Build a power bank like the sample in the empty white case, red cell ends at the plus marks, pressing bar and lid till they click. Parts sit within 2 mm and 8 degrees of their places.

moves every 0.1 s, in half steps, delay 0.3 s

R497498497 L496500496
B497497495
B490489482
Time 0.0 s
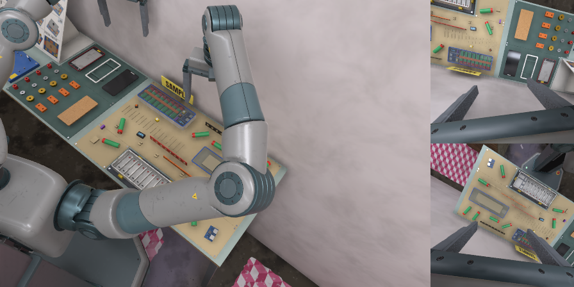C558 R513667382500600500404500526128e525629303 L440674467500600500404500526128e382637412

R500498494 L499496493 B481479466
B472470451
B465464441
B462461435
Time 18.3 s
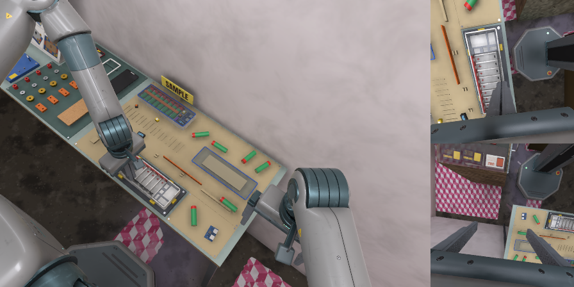C558 R548667290500600500419500559128e543604205 L453727353500600500440500420002e411605402

L496520498
L496518496
L496516496
L494514497
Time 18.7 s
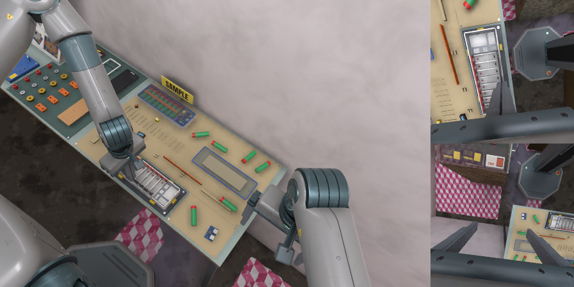C558 R548667290500600500419500559128e543604205 L453728353500600500440500420002e411606402

L496510498
hold
hold
hold
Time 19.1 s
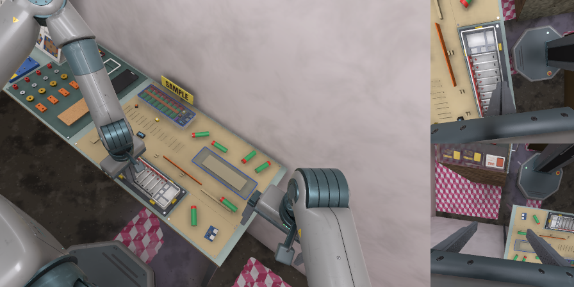C558 R548667290500600500419500559128e543604205 L453731352500600500440500420002e413608403

hold
L497498500499500499510
L497498500499500499508
hold
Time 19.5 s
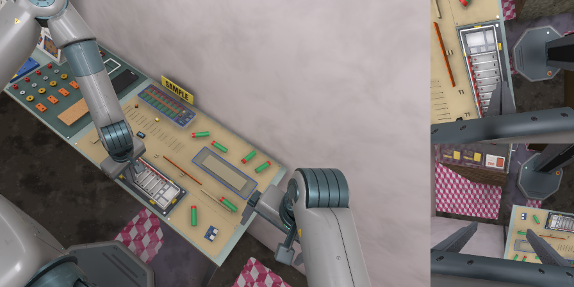C558 R548667290500600500419500559128e543604205 L453732352500600500440500420002e413609403

hold
hold
hold
L490482512500490500500e484482501
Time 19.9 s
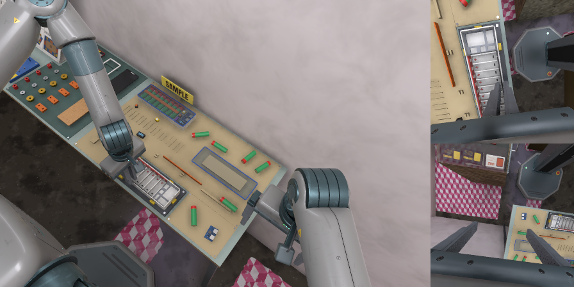C558 R548667290500600500419500559128e543604205 L453732352500600500440500420009e413609403

L478468529500474500500
L459462561500448500500
L440470590500424500503e377500559
L423480617500404500500e338540582
L412490631500392500504e315564587
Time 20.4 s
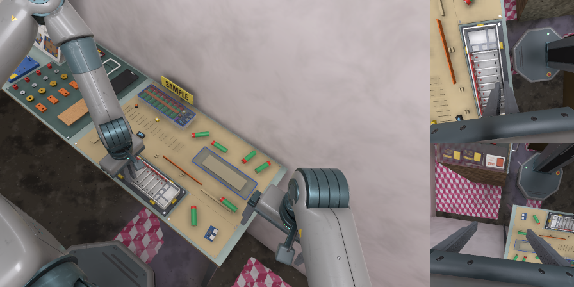C558 R548667290500600500419500559128e543603205 L452730354500600500444500417009e410606403

L407496638500386500500e306584577
L406500639501384501503e310574556
L407502638501384501500e314578539
L409508633501386501500e330568521
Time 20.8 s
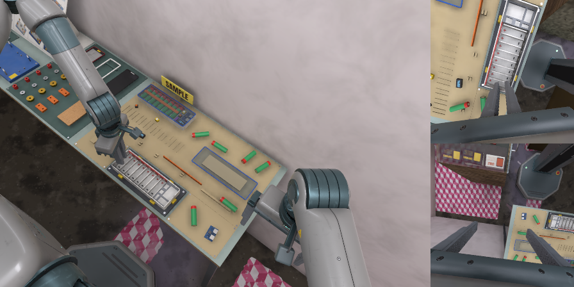C558 R547667290500600500419500559128e543604205 L440726373501600499496499400014e379612418

L418516622501396501500e355566510
L429526606501412501500e385568504
L447534578501436501500e425562502
L466540551501458501500
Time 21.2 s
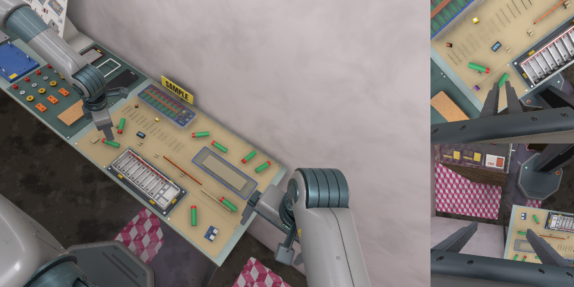C558 R548667290500600500419500559128e543604205 L427726392501600499550499413017e356621422

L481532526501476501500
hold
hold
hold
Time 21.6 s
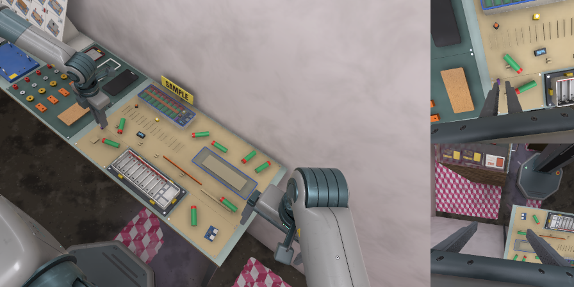C558 R547667290500600500419500559128e543604205 L418731407500600499580499440017e341631423

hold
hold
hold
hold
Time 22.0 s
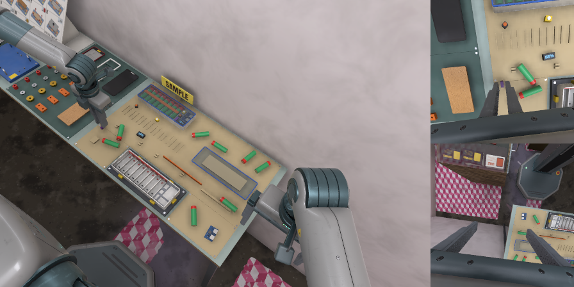C558 R547667290500600500419500559128e543604205 L417734408500600500583500445017e340633423

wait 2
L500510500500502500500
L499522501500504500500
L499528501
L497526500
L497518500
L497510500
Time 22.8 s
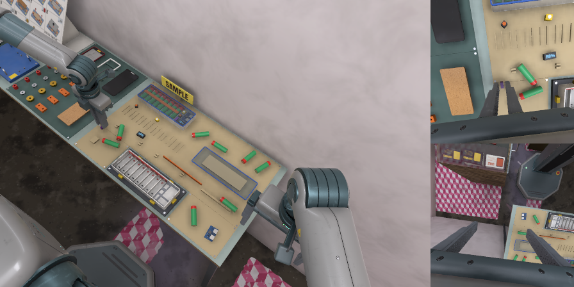C558 R547667290500600500419500559128e543604205 L417735408500600500583500443017e341634423

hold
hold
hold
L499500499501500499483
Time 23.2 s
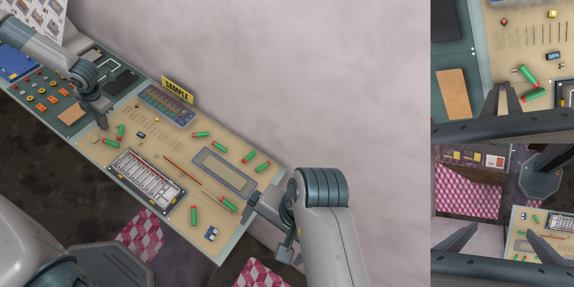C558 R547667290500600500419500559128e543604205 L417739408500600500582500443017e341636424

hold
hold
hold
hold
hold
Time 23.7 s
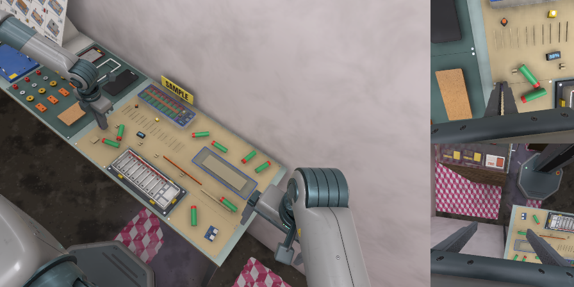C558 R547667290500600500419500559128e543604205 L417739408500600500582500443007e341636424

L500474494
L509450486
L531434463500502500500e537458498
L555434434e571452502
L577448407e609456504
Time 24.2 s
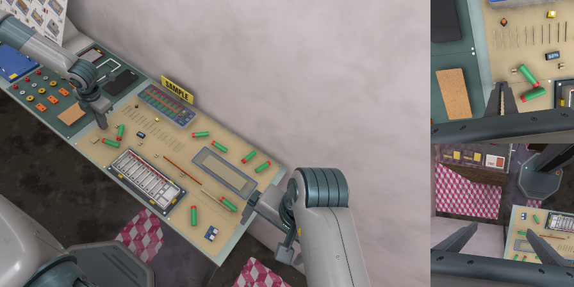C558 R547667290500600500419500559128e543604205 L418736408500600500582500443007e341635424

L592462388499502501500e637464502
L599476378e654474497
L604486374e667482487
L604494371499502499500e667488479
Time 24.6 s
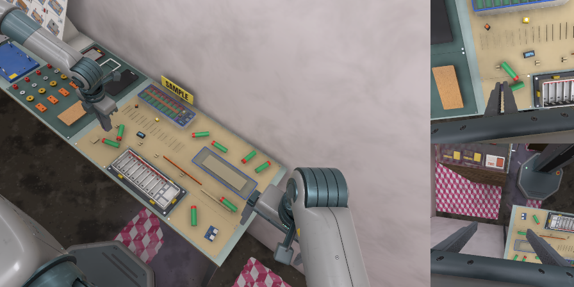C558 R547667290500600500419500559128e543604205 L426728398500600501582500442007e349629424

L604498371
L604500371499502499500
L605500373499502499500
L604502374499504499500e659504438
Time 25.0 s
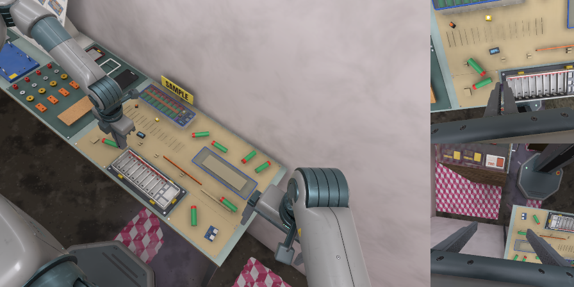C558 R548667290500600500419500559128e543604205 L443725378499600501581501442007e375625422

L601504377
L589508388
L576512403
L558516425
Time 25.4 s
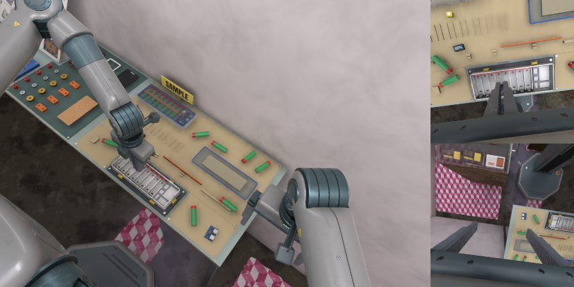C558 R548667290500600500419500559128e543604205 L460726358499600500580501441007e403625415

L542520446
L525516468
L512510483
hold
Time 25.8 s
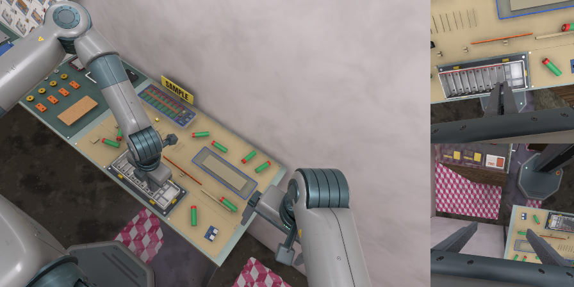C558 R548667290500600500419500559128e543603205 L474729342499600500580501440007e424628403

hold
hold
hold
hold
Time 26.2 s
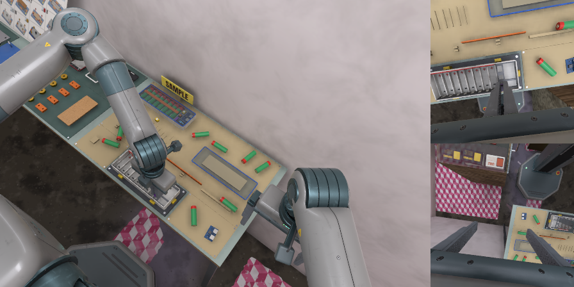C558 R548667290500600500419500559128e543603205 L475730340500600500580500440007e426629401

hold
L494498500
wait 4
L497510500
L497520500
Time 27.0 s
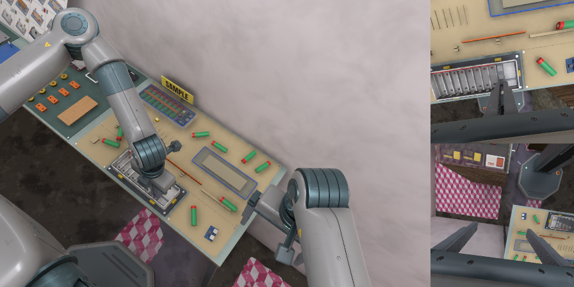C558 R548667290500600500419500559128e543604205 L475730340500600500580500440007e426629401

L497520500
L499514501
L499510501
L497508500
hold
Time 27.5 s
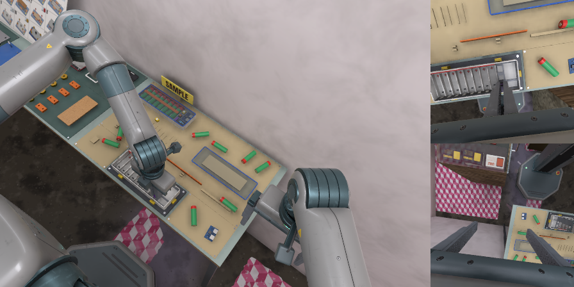C558 R548667290500600500419500559128e543604205 L475732340500600500580500440007e427631401

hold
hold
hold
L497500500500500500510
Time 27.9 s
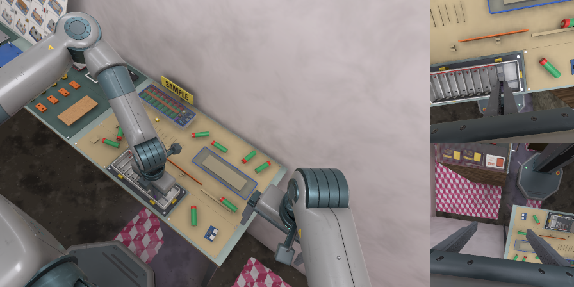C558 R548667290500600500419500559128e543604205 L475734340500600500580500440007e427632402

L497498500500500500506
hold
hold
hold
hold
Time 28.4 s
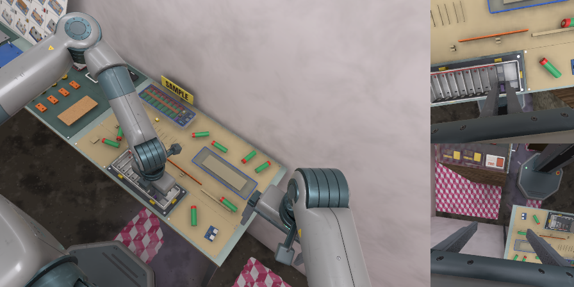C558 R548667290500600500419500559128e543604205 L475734340500600500580500440013e427633402

L497474506500498500500
L495450515500492500500
L492438555501472499500e451452524
L486442596501450499503
L481456634500432500500
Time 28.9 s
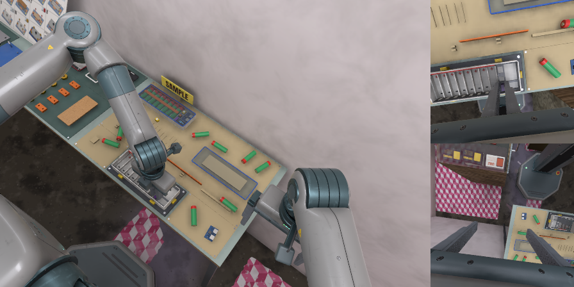C558 R548667290500600500419500559128e543604205 L475733341500600500580500440013e427632402

L480472657499420499500
L477484668500416500500
L477492671500414500503
L477496671500412500500e411504540
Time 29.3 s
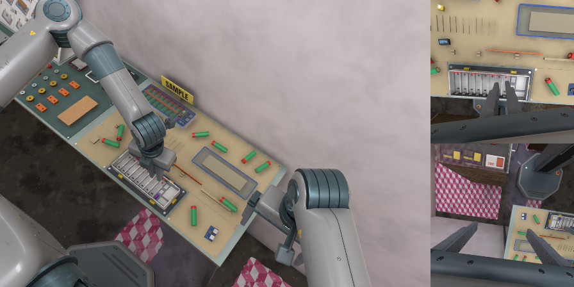C558 R548667290500600500419500559128e543604205 L473724356500600500593500464016e416625407

L476500672500412500500e419506533
L476504672500412500500
L476512669503416500500
L479524649503424500500
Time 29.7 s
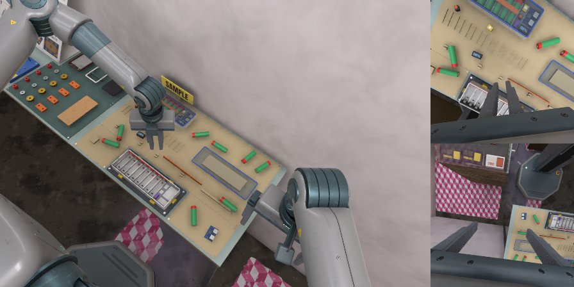C558 R548667290500600500419500559128e543604205 L471723383500600499599500512019e399625416

L483538627503438500503
L488546589501456499500
L492550555501472499500
L494538528
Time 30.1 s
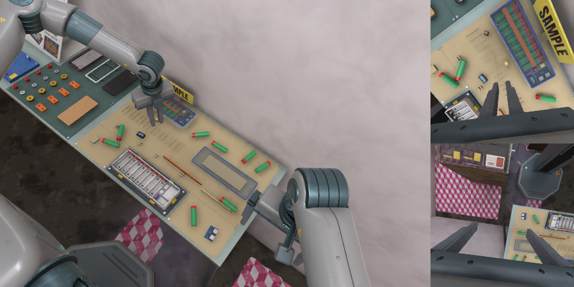C558 R547667290500600500419500559128e543604205 L467725409500600499584500554019e389627420

hold
hold
hold
hold
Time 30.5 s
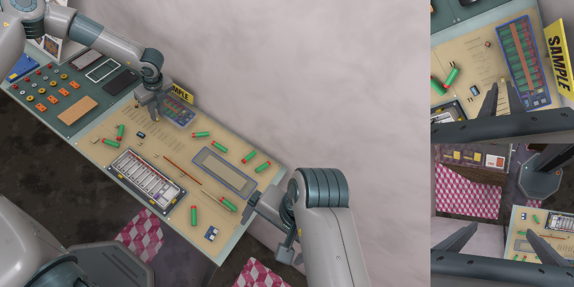C558 R548667290500600500419500559128e543604205 L466733419500600500574500567022e387633422

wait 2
L497512503500494500500
L494524506500490500500
L494530506
L496526504
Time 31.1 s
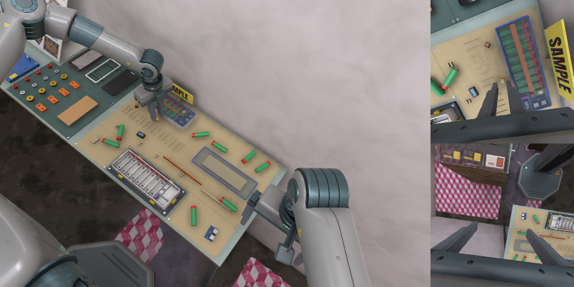C558 R548667290500600500419500559128e543604205 L466733419501600500574500567022e387634422

L496518501500498500500
L497512500
hold
hold
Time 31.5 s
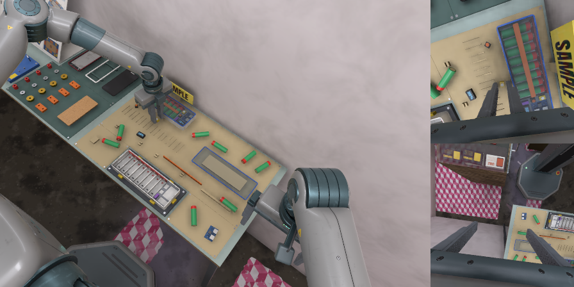C558 R548667290500600500419500559128e543604205 L466738420500600500571500570022e387636422

hold
L497498500500500500485
hold
hold
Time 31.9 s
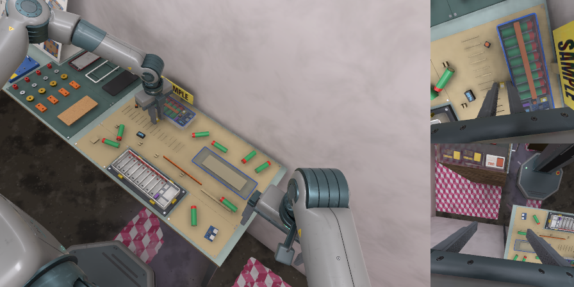C558 R548667290500600500419500559128e543604205 L466739420500600500571500570022e388637422

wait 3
L499474496500502500500
L500452486500508500500
L508434456500524500500
L513432421500544500500e520454486
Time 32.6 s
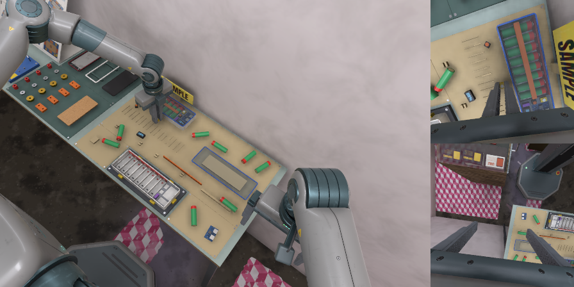C558 R548667290500600500419500559128e543604205 L466739420500600500571500570011e388637422

L523444387500564500500
L526460365500578500500
L529478351500584500500
L529488345500588500500
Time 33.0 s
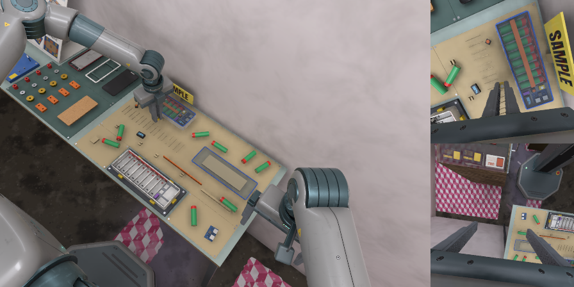C558 R547667290500600500419500559128e543604205 L467731414500600500578500562011e388632421

L529494342499590501500
L529498342499590501500
L529502342497590500500
L529504348499586499500e596508450
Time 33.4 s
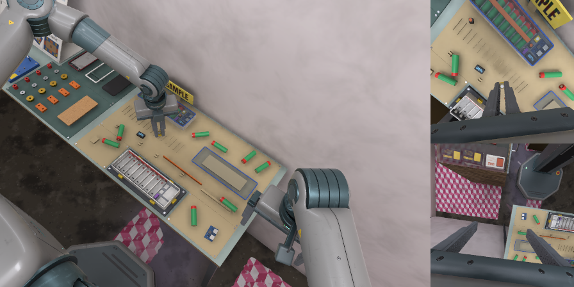C558 R548667290500600500419500559128e543604205 L472726392500600501597500523011e397627417

L526508365499578499500e586506451
L520510385499566499500
L515518411499550499500
L510522435499536499500
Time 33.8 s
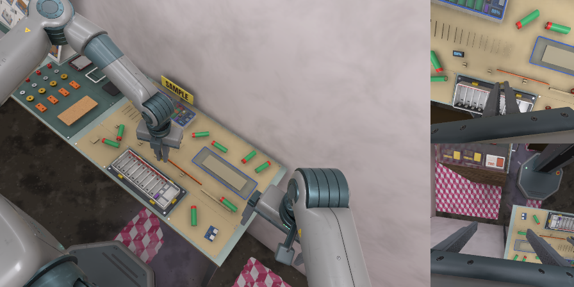C558 R548667290500600500419500559128e543604205 L478726367500600501596500473011e412628411

L507518461500522500500
hold
hold
L497500497499502499500
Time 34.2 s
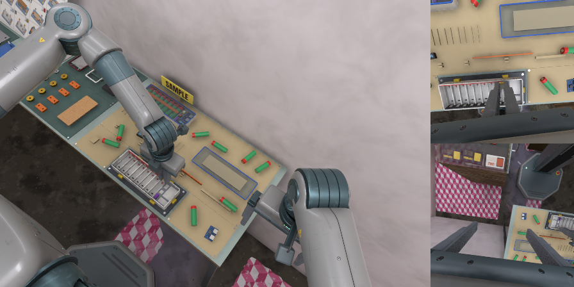C558 R548667290500600500419500559128e543604205 L481729351500600500583500444011e422629404

hold
hold
L497510500500500500500
L497520500
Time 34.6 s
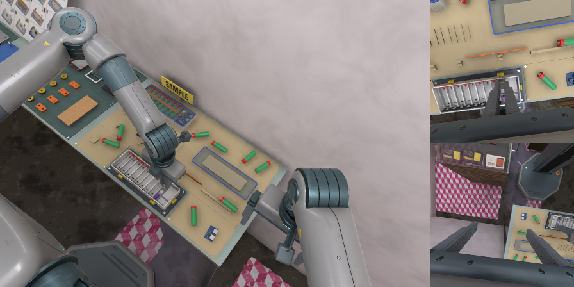C558 R548667290500600500419500559128e543604205 L481730349500600500580500440011e424630403

L497520500
L497514500
L497508500
L496506498
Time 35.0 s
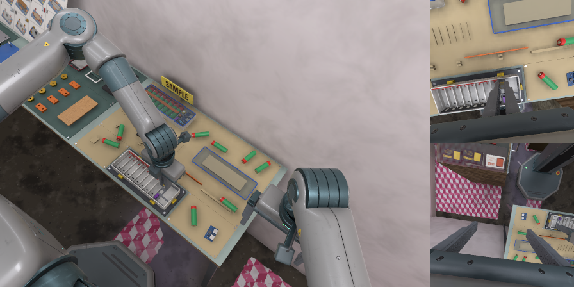C558 R548667290500600500419500559128e543604205 L481732349500600500580500440011e424632403

L497504500
hold
hold
L497500500
